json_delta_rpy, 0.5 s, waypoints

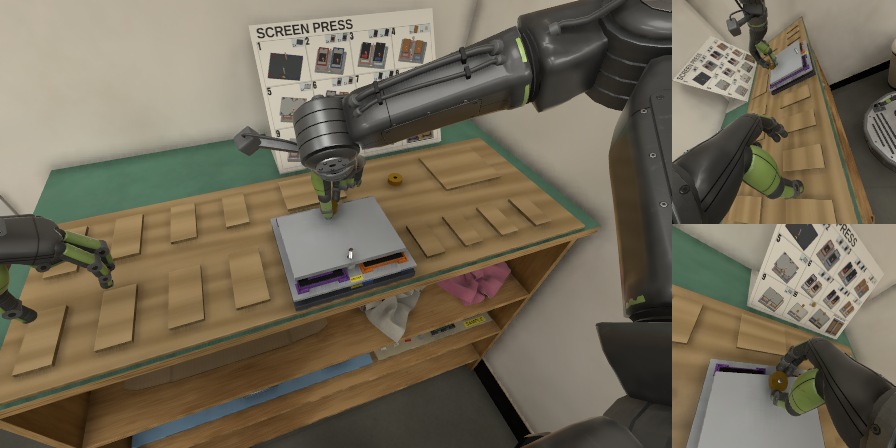R 505 -153 76, -1 0 -100, 90 -45 -1, 27, tips 14 25 124, 24 68 125, 7 67 125, -10 43 56, -22 42 51. L 419 222 106, 0 0 -100, -36 93 0, 70, tips 15 -5 125, 24 -89 125, 6 -90 125, -10 -40 66, -22 -39 59. Base. Head -19 46. Camera 98 -25 465, 66 -23 -72, -32 -95 0

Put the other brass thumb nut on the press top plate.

{"right": {"position": {"x": 0.0, "y": -0.2, "z": 21.4}, "rotation": {"roll": -0.2, "pitch": 0.0, "yaw": 1.8}, "grip": 0.46, "thumb": {"thumb_x": 1.0, "thumb_y": -9.1, "thumb_z": -0.5}, "index": {"index_x": 0.0, "index_y": 8.0, "index_z": 0.0}, "middle": {"middle_x": 0.0, "middle_y": 9.5, "middle_z": 0.0}, "ring": {"ring_x": 0.1, "ring_y": -2.5, "ring_z": 7.4}, "little": {"little_x": 0.7, "little_y": -2.1, "little_z": 6.2}}, "left": {"position": {"x": 0.2, "y": 0.0, "z": -0.1}, "rotation": {"roll": 0.1, "pitch": 0.0, "yaw": 0.0}, "thumb": {"thumb_x": 0.2, "thumb_y": -0.3, "thumb_z": -0.3}, "index": {"index_x": 0.1, "index_y": -0.3, "index_z": 0.0}, "middle": {"middle_x": 0.1, "middle_y": -0.3, "middle_z": 0.0}, "ring": {"ring_x": 0.0, "ring_y": -0.1, "ring_z": -0.4}, "little": {"little_x": 0.2, "little_y": 0.0, "little_z": 0.0}}, "base": {"forward": -0.1, "left": -0.1, "turn_left": 0.0}}
